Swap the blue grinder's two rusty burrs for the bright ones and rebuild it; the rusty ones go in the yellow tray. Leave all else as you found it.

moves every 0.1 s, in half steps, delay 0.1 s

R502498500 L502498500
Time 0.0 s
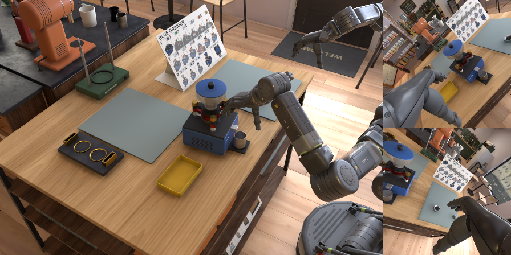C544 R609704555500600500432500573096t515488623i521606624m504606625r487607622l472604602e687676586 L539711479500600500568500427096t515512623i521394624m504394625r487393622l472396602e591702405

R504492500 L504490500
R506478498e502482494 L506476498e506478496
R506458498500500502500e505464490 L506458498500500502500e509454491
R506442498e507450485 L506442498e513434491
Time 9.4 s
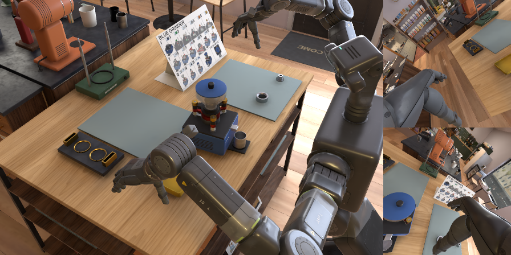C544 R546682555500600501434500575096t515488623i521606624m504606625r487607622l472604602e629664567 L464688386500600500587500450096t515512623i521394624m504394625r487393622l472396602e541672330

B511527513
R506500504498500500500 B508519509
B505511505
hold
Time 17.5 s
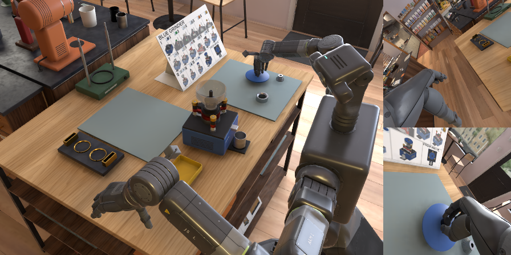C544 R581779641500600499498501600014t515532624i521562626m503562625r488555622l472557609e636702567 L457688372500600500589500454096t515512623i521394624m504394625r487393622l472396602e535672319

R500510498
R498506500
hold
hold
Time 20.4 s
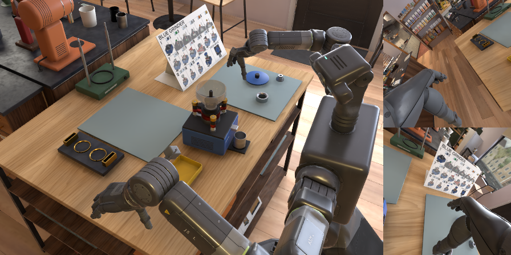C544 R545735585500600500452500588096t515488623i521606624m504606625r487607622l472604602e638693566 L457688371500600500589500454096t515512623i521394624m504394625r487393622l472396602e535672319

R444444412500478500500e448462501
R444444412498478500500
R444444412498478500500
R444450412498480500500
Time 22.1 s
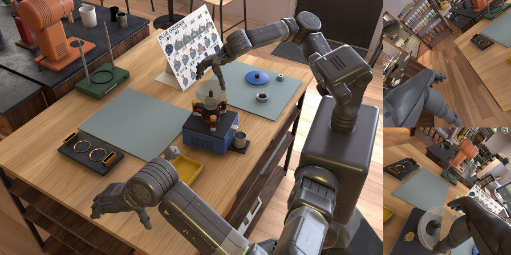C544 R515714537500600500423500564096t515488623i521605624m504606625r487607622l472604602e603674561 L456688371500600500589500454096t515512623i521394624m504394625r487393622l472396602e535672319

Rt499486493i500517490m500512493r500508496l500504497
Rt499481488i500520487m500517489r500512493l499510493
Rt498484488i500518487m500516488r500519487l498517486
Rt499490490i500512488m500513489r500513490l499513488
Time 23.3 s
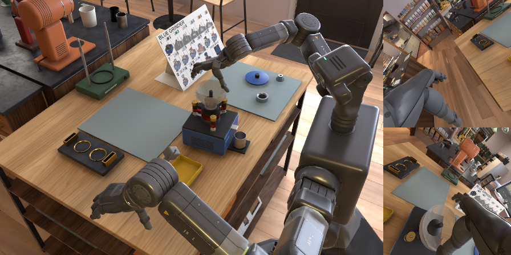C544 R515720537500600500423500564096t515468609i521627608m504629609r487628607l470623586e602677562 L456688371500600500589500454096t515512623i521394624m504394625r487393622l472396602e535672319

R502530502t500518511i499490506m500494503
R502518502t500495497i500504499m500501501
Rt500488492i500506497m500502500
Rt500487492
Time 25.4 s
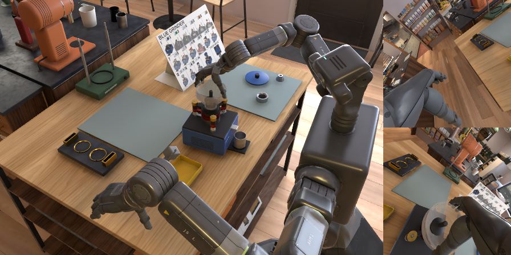C544 R515724537500600500422501563096t515480620i521609622m504609623r487605622l472604602e602678562 L456688371500600500589500454096t515512623i521394624m504394625r487393622l472396602e535672319

R502496500
R502488500t500527506i499476505m500484502r501496501
R502482500i499475505r500494501
R502478500
R502484502t497526506r500497501
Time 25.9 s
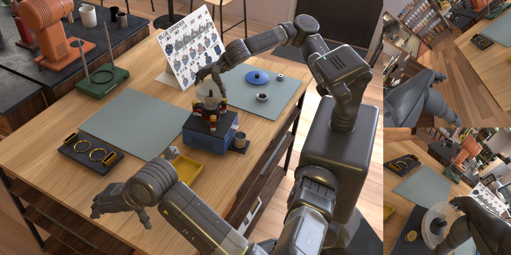C544 R515722537500600500422501563096t517480620i521609622m504609623r487604622l472604602e602677562 L456688371500600500589500454096t515512623i521394624m504394625r487393622l472396602e535672319

R502490502r501499500
Rt496526506
Rt495526506r501497501
Ri500476505r501498501
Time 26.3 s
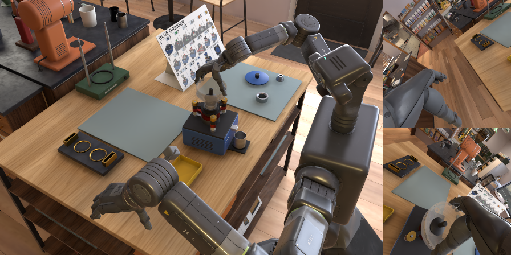C544 R515721537500600500423500563096t516479620i521608622m504608623r487605622l472604602e602677562 L456688371500600500589500454096t515512623i521394624m504394625r487393622l472396602e535672319

R502494502t496525506m501485502
R502484502r501496501
R496472504500502500500t497524505
R485462511
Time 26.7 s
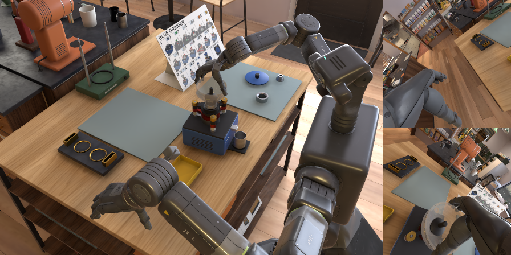C544 R515720537500600500423500563096t515479619i522608622m504608624r488605622l472604602e603677562 L456688371500600500589500454096t515512623i521394624m504394625r487393622l472396602e535672319

R464466524
R437484542e463492486
R416502556t497522505i499475504m500484501r500496501e449500483
R408512562500502500500e441506480
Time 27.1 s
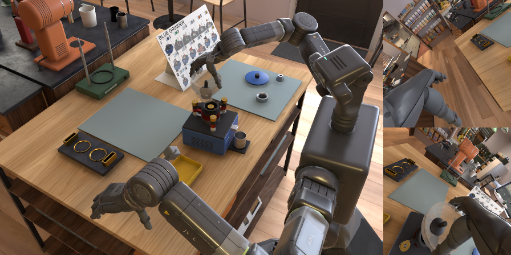C544 R506714543500600500423500564096t515479620i522608622m504609624r488604622l472604602e595674559 L456688371500600500589500454096t515512623i521394624m504394625r487393622l472396602e535672319

R410524560e436514478
R416544558500502502500
R427564549
R439582542502502502500
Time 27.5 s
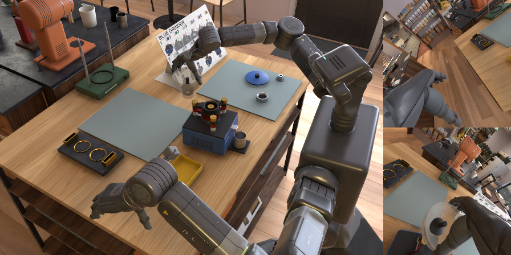C544 R490719552501600499424501565096t515479619i522608622m504608624r488604623l472604602e586677556 L456688371500600500589500454096t515512623i521394624m504394625r487393622l472396602e535672319

R448594536502502502500
R456602531e461552487
R462604527500502502500e463550484
R466604524e465552482
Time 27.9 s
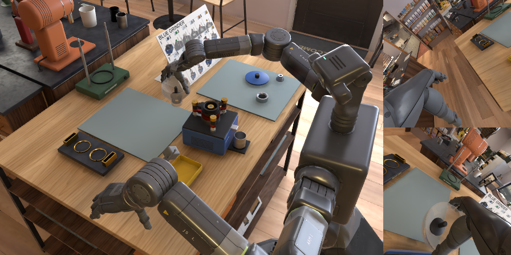C544 R477739560501600500424501565096t515479619i522608622m504608624r488604623l472604602e574689552 L456688371500600500589500454096t515512623i521394624m504394625r487393622l472396602e535672319

R471598522e469554482
R483586515502502502500t498523505i499475504m500484502e475548486
R493570509e487540491
R500546502e490524495
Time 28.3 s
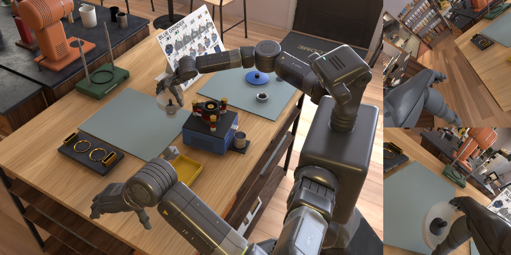C544 R472758564501600500425500566096t515479620i521608622m504608624r488604623l472604602e569699549 L456688371500600500589500454096t515512623i521394624m504394625r487393622l472396602e535672319

R502528502
R502514500
R504510500
hold
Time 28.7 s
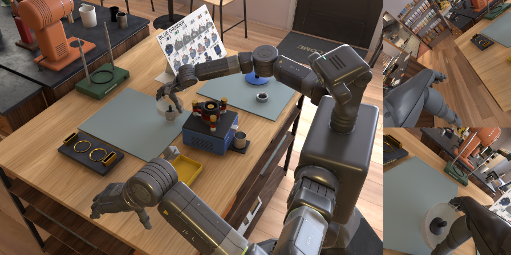C544 R472764564500600500425500567096t516479620i521608622m504609624r488604623l472604602e568701549 L456688371500600500589500454096t515512623i521394624m504394625r487393622l472396602e535672319

hold
Rt498521506i499479505m500486502r501497500
R502500502498498500500t497507502i500492502m500495501r500499500
Rt500500499i500501500m500501500r500501500
R502496502500500500500t500500499i500501499m500501499l500501499
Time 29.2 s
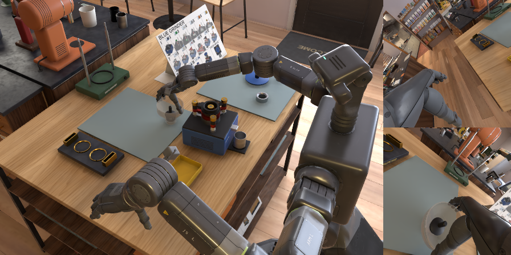C544 R471764564500600500425500566096t516478619i521609622m504609624r488605622l472604602e568701549 L456688371500600500589500454096t515512623i521394624m504394625r487393622l472396602e535672319

R502480500t500499499i500501499m500502499r500502499l500502498
R502462500t500498499i500501498m500502498r500503498l500504497
R504450500t500495497i500505497m500505497r500507496l500507495
R504452500t500493495i500513492m500510493r500514491l500511492
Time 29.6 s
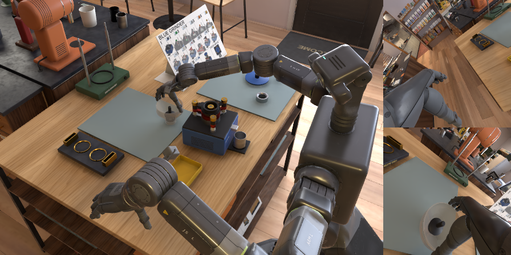C544 R471760564500600500425500566096t516476618i521611620m504612622r487608621l473604602e569698549 L456688371500600500589500454096t515512623i521394624m504394625r487393622l472396602e535672319

R502466500t499492494i500514491m500511492r500511493l498515488
Rt498496496i500508494m500508494r500510493
Rt499499498i500501499r500506496
Rt500501500i500499501r500504497l500503497
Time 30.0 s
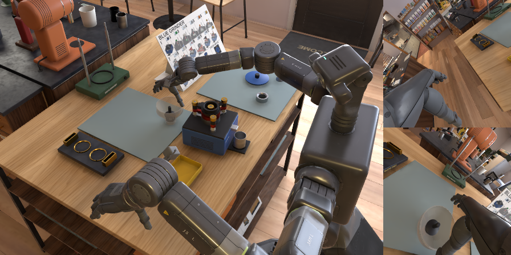C544 R472755564500600500425500566096t515468612i522624611m504623614r487621613l471618591e569697549 L456688371500600500589500454096t515512623i521394624m504394625r487393622l472396602e535672319

hold
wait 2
R504496500
hold
R504496502
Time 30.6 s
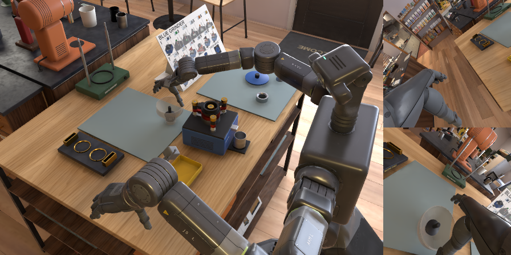C544 R472755564500600500425500566096t515469612i521623612m504624613r487625610l471621589e569697549 L456688371500600500589500454096t515512623i521394624m504394625r487393622l472396602e535672319

hold
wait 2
Ri500499501
Rt500504503i501496504m500498502r500491504l500498502
Rt502509507i501489509m501492507r500459506l501481513
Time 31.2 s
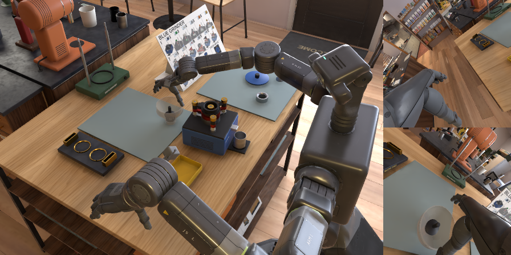C544 R472755564500600500425500566096t515469612i521623613m504624613r487624610l471621589e569697549 L456688371500600500589500454096t515512623i521394624m504394625r487393622l472396602e535672319

Rt501515510i502483511m502486510r501425482l505441513
Rt501514508m502485509r502432459l508425484
Rt501509504i501492503r499463456l506445458
Rt499505502r501491477l503480461
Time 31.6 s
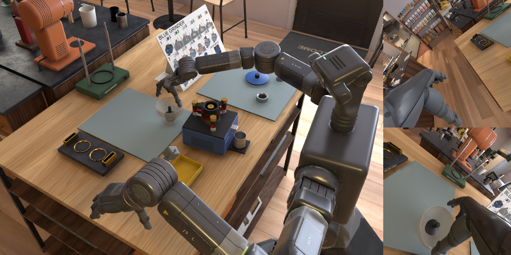C544 R472755564500600500425500566096t517486622i524605624m506608625r488542577l478541579e569697549 L456688371500600500589500454096t515512623i521394624m504394625r487393622l472396602e535672319

Rl500498482
Rr501500498l501500495
R508494495500512500500t499507501i500497500m500494500r500500495l501500498
R519486489500532500500t499512501i500492500m500488500e500482496
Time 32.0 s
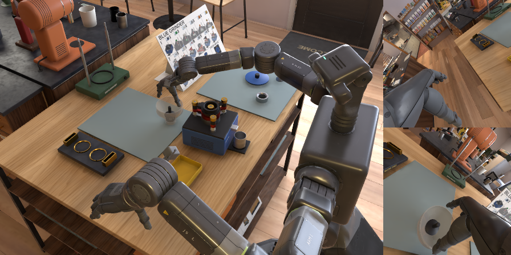C544 R472755564500600500425500567096t516489623i523601626m506606625r490540570l479539561e569697549 L456688371500600500589500454096t515512623i521394624m504394625r487393622l472396602e535672319

R531476480500554500500t500511500i500493499m500487500e493472490
R540466473500572500500t500512500i500495498m500487500r500500499e483464481
R546464469500584500500t500513500i501493499m500488500
R550460469500592500500t500513500i501489500m500488500
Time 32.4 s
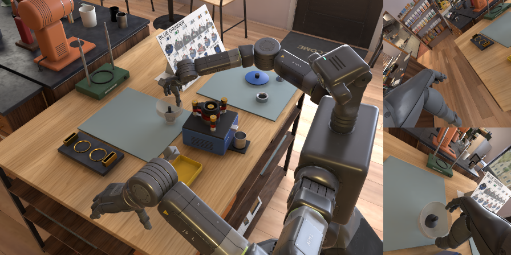C544 R478750560500600500456500590071t515504624i523591625m506590625r490540566l479539560e568692548 L456688371500600500589500454096t515512623i521394624m504394625r487393622l472396602e535672319

R552462468500594498500t500512500i500488500m500488500
R552460466500594498500t500510500i500488500m500488500e461484457
R552462466500594498500t500499500i500499500m500500501e465486456
R550462467500594498500t501509499i499495500m500496499r500500499l500500499e467482454
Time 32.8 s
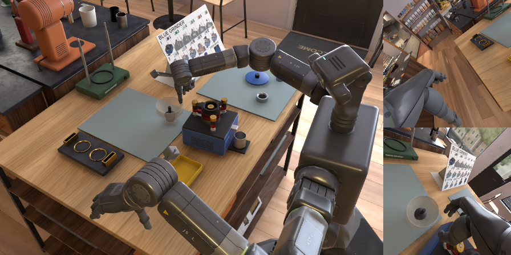C544 R488742553499600501525500597043t515518624i524577625m506575625r490540566l479539560e561687539 L456688371500600500589500454096t515512623i521394624m504394625r487393622l472396602e535672319

R550466467498590498500t500499500i500497500m500497500r501500500l500500499e469482458
R548470469498582498500t500503500i500495500m500495500r501500500l500499500e478478463 Le500498500
R540478475498568498500t500507499i500495499m500496499r500500499l501500500e486472469
R533488482500552498500t502525493i499488497m500489496r499500497l500501498e492474474
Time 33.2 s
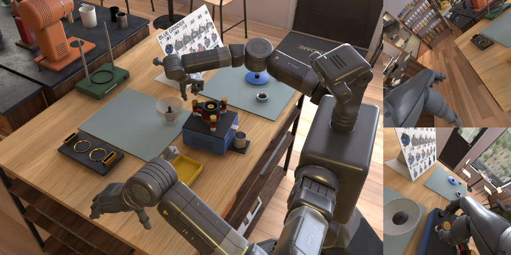C544 R497737546500600500572500569034t515522624i524572625m506571625r491540566l479539559e556683533 L456688371500600500589500454096t515512623i521394624m504394625r487393622l472396602e535672319

R521488489500534500500t500501500i500499500m500499500r499500500l500501500e493478482
R514494493t499492502m500504502l500500501e497488492
R506496498498506500500r500500502e500492494
Re500498496
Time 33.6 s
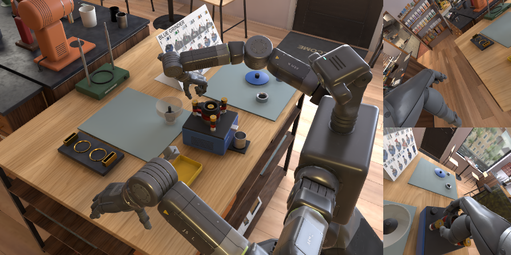C544 R499736545500600500582500557032t515524624i524571625m506571625r490540566l479539559e556680531 L456688371500600500589500454096t515512623i521394624m504394625r487393622l472396602e535672319

hold
R504502502
R504512502
R506524504
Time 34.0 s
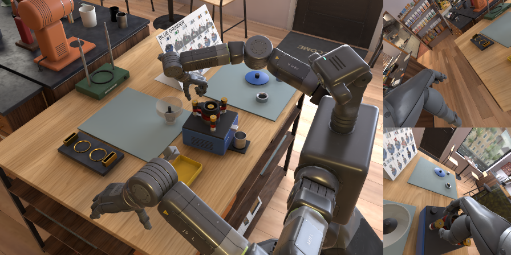C544 R499736545500600500582500557034t515522624i524571625m506571625r490540566l479539560e556680531 L456688371500600500589500454096t515512623i521394624m504394625r487393622l472396602e535672319

R506532504
R504532502
R502526500
R502516500
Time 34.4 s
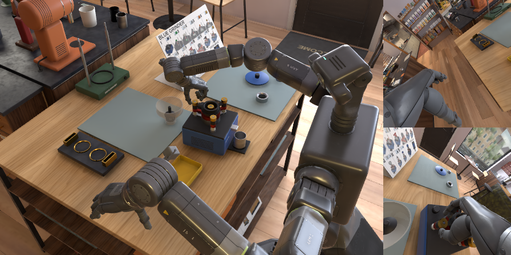C544 R500743545500600500582500557034t515522624i524571625m506571625r490540566l479539560e556683532 L456688371500600500589500454096t515512623i521394624m504394625r487393622l472396602e535672319

R502508500
hold
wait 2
R504498502500498500500t500507500i500495500m500494500
Rt500512500i500490500m500488500
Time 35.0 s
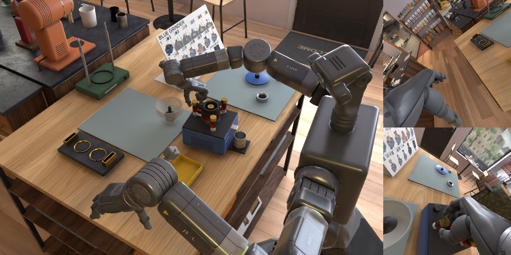C544 R500744545500600500582500557034t515522624i524571625m506571625r490540566l479539560e556684532 L456688371500600500589500454096t515512623i521394624m504394625r487393622l472396602e535672319

R502498502500496500500t500511500i500488500m500488500
Rt501504499i500499500m500499499
R502498500500496500500t502510496i499499498m500498497r500500497l500500498
R504500500500490500500t502518493i499495497m499494495
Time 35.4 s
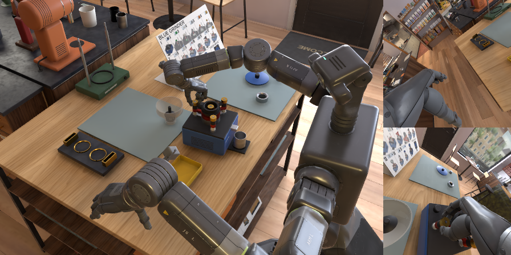C544 R500744545500600500581500559019t515529625i524564626m506563626r490540566l479539559e556683532 L456688371500600500589500454096t515512623i521394624m504394625r487393622l472396602e535672319

R504498502500456500500t502518494i499493498r500500497l501500497
R504496504500418500500i499492498m499491497r500500497
R504496504500394502500l501501498e557452548
R504496504500388502500t500517495r500500497l501500498
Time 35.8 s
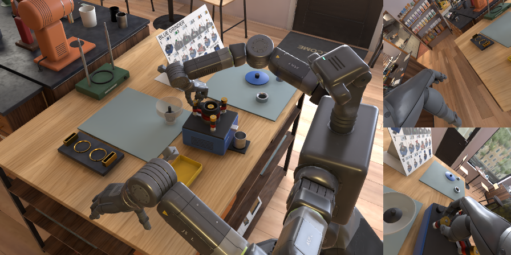C544 R499744545501600500562500579016t516532624i524563625m505563624r490540562l479539556e560680536 L456688371500600500589500454096t515512623i521394624m504394625r487393622l472396602e535672319

R504496504500386500500l500500498
R502496504500384500500m501494498r500501497l500500498e580478559
R502496504500386500500
R502496504500386500500t499518494r500501498l500501498
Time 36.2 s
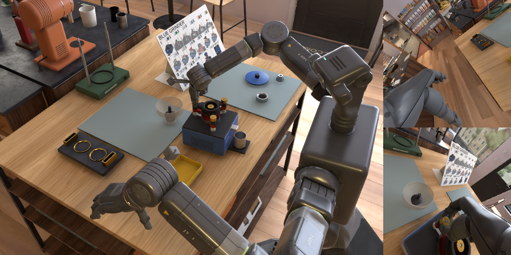C544 R500744545500600500480500598016t516531624i524563625m506562625r490541559l479540554e578673550 L456688371500600500589500454096t515512623i521394624m504394625r487393622l472396602e535672319

R502496502498386500500e590514556
R502498502498386502500t499517494m500493497r500501498l500501498
R502498502500394502500e573520537
R502498502500402502500
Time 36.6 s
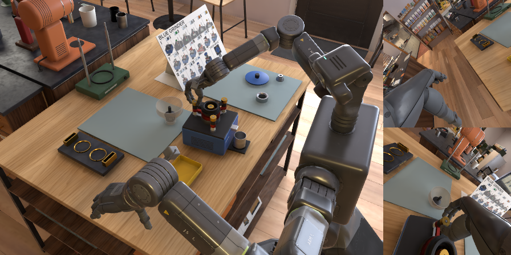C544 R500744545501600500418501557016t516532624i524563625m506563625r490542557l478541551e594677559 L456688371500600500589500454096t515512623i521394624m504394625r487393622l472396602e535672319

R500498502500410502500r499502499l500501500
R500498502498416502500
R500498502498420502500
R500498502498418502500e503566516
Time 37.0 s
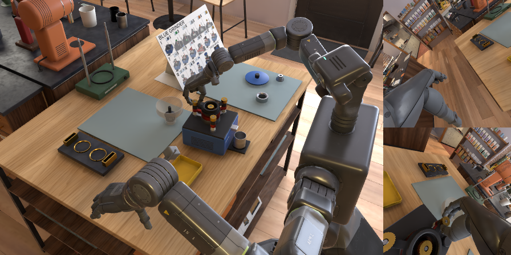C544 R500744545501600500400501501016t515532624i524563625m506563625r490543556l478542551e600683563 L456688371500600500589500454096t515512623i521394624m504394625r487393622l472396602e535672319

R500498502500414500500
R500498502500412500500
R500498500500404500500
R500498500500396500500
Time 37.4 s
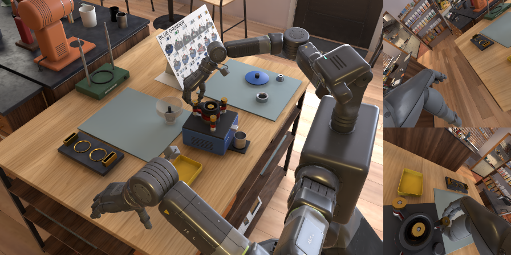C544 R500744545501600500412501453016t515532624i524563625m506563625r490543556l478542551e597692564 L456688371500600500589500454096t515512623i521394624m504394625r487393622l472396602e535672319

R500498500500390500500e403520458
R502498500500386500500
R502498500500390500500
R502498500500394500500
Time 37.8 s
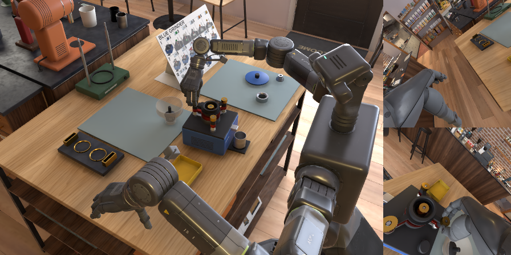C544 R500744545500600500466500406016t515532624i524563625m506563625r490543556l478542551e580697557 L456688371500600500589500454096t515512623i521394624m504394625r487393622l472396602e535672319

R502496498502422498500
R502496498502460498500
hold
hold
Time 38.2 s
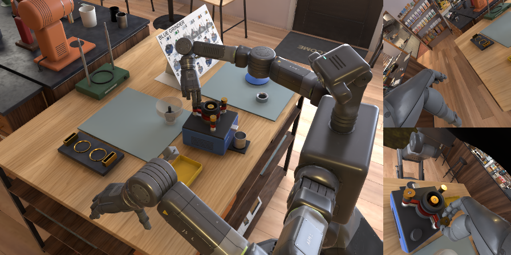C544 R500744545500600499517499402016t515532624i524563625m506562625r490543556l478542551e563698543 L456688371500600500589500454096t515512623i521394624m504394625r487393622l472396602e535672319

Rt498516494i498492497
Rt499511497i499495498m500495498
R504496500502502500500t500503500i500499500m500499500
R502498500502514500500t501500500i500501500m500501500
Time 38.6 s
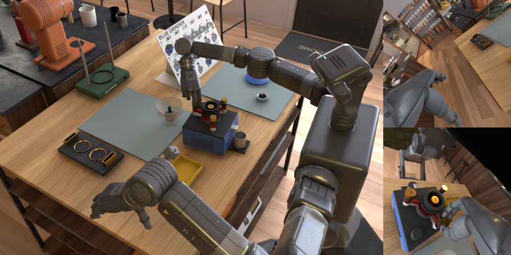C544 R500744545500600500518500402016t515531624i524563624m506563625r490543556l478542551e562698542 L456688371500600500589500454096t515512623i521394624m504394625r487393622l472396602e535672319

R502498500500550500500t501499500i500502500m500502500e558496554
R504498502500584500500t500499499i500502500m500502500
R506498504500606500500t500499499i500503500m500503500
R506496502500614502500t500498499m500503500e619488572
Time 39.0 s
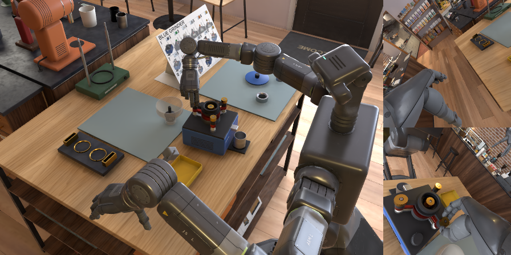C544 R499744545501600501481501402022t515528624i524565625m506565625r490543556l478542551e578698555 L456688371500600500589500454096t515512623i521394624m504394625r487393622l472396602e535672319

R504496500498614502500
R504496500498610502500t500498500m500502500r500499502l500499501e595466538
R502498500498602502500t500499501i500501501r500498506l501498505
R502498500500592502500t500499501r500499504l500499503e553454511
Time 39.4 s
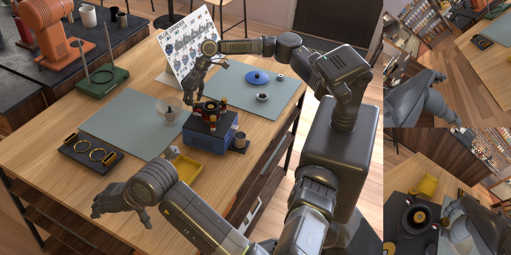C544 R500744545501600500424501435026t515526623i524567625m506567625r490543556l478542551e593694563 L456688371500600500589500454096t515512623i521394624m504394625r487393622l472396602e535672319

R500496500500584502500i500501500r501497504l501499505
R502498502500582502500t500499500r501498504l501499504e512446493
R502502502500580502500
R502498500500580502500r500500502e492486495
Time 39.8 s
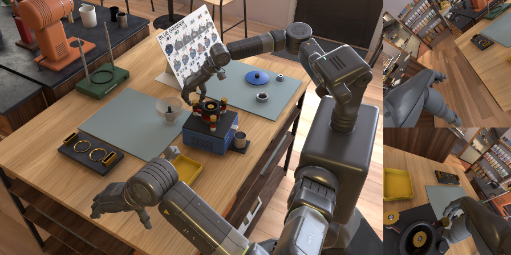C544 R500744545501600500401501490028t515525624i524568625m506568625r490540563l479540557e600685563 L456688371500600500589500454096t515512623i521394624m504394625r487393622l472396602e535672319

R500500500500590500500r499500502l500500501e474516496
R500498502500604500500
R500498502500614500500r500501501
R500498502500618500500
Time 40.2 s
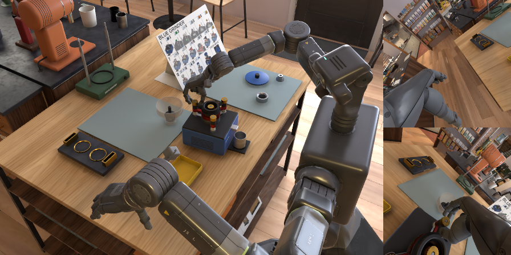C544 R500744545500600500412500548029t515525624i524568625m506568625r490539565l479539559e595684562 L456688371500600500589500454096t515512623i521394624m504394625r487393622l472396602e535672319

R500498502500620500500
R500500500500620498500e402484438
R502500500500622498500
R502498502502622498500e407504430
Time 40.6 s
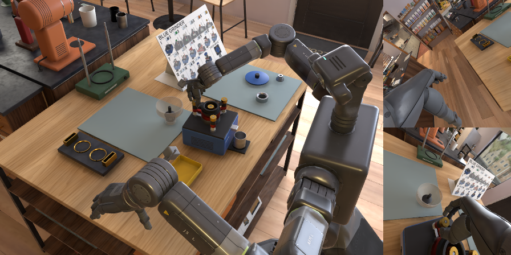C544 R500744545499600499473501596029t515525624i524568625m506568625r490540566l479539559e579682553 L456688371500600500589500454096t515512623i521394624m504394625r487393622l472396602e535672319

R504500500500622498500e417504427
R504500500500620498500e423498421
R504498500500620498500e431506420
R504498500500620498500e433528424
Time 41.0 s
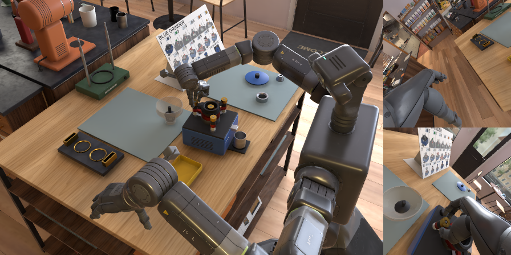C544 R500744545500600500561500579029t515525624i524568625m506568625r490540566l479539559e559682536 L456688371500600500589500454096t515512623i521394624m504394625r487393622l472396602e535672319

R502496500500590500500
R502498500500548500500e476516468
hold
hold
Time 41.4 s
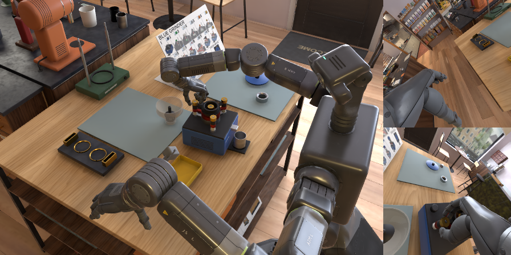C544 R500744545500600500592499539029t515525624i524568625m506568625r490540566l479539559e553686528 L456688371500600500589500454096t515512623i521394624m504394625r487393622l472396602e535672319

hold
Rt500503500i500498500m500498500
R502498502500498500500t500508500i500492500m500492500
R502498502500496500500t500501500i500499500m500500501
